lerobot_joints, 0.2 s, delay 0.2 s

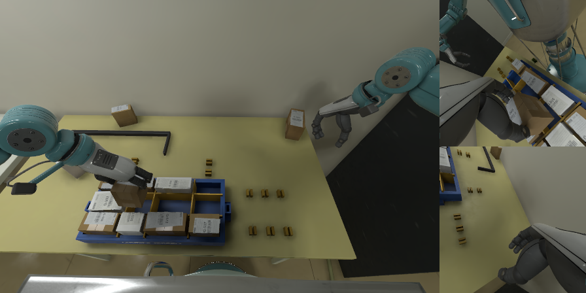R joints 75 61 -69 102 79 -79 9, 469 -310 217, -30 -17 -94, 81 47 -34, 46, tips 15 16 124, 21 77 126, 4 77 125. L joints 52 75 -57 132 88 -64 -42, 333 244 189, 15 16 -98, 2 99 17, 61, tips 15 -8 125, 21 -84 125, 4 -84 125. Torso joints 362. Base. Head 1 52. Camera 125 1 612, 62 1 -79, 2 -100 0
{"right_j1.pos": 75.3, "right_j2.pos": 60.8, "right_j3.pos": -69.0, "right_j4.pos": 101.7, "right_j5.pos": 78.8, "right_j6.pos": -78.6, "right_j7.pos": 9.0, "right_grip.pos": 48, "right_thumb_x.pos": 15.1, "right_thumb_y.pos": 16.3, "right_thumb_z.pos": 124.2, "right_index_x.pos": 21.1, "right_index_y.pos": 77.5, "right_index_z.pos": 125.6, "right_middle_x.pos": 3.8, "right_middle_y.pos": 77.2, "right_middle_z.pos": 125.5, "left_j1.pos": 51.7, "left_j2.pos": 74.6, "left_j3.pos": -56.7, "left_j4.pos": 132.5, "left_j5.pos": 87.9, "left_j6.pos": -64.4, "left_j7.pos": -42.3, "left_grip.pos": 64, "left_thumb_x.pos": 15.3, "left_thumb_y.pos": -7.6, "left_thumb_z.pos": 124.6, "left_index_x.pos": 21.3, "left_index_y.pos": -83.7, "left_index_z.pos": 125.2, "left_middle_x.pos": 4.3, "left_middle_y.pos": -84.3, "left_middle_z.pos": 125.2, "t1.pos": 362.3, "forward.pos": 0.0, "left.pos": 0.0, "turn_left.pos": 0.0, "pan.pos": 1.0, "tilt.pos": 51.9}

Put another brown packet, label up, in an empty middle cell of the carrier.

{"right_j1.pos": 75.3, "right_j2.pos": 60.7, "right_j3.pos": -69.0, "right_j4.pos": 101.6, "right_j5.pos": 78.8, "right_j6.pos": -78.6, "right_j7.pos": 9.0, "right_grip.pos": 48, "right_thumb_x.pos": 15.0, "right_thumb_y.pos": 16.4, "right_thumb_z.pos": 124.2, "right_index_x.pos": 21.0, "right_index_y.pos": 77.9, "right_index_z.pos": 125.5, "right_middle_x.pos": 3.9, "right_middle_y.pos": 77.3, "right_middle_z.pos": 125.5, "left_j1.pos": 50.9, "left_j2.pos": 74.4, "left_j3.pos": -57.2, "left_j4.pos": 132.2, "left_j5.pos": 86.8, "left_j6.pos": -63.9, "left_j7.pos": -42.5, "left_grip.pos": 49, "left_thumb_x.pos": 16.1, "left_thumb_y.pos": -22.3, "left_thumb_z.pos": 123.6, "left_index_x.pos": 21.1, "left_index_y.pos": -74.3, "left_index_z.pos": 124.4, "left_middle_x.pos": 4.3, "left_middle_y.pos": -79.0, "left_middle_z.pos": 124.5, "t1.pos": 362.3, "forward.pos": 0.0, "left.pos": 0.0, "turn_left.pos": 0.0, "pan.pos": 0.8, "tilt.pos": 52.0}
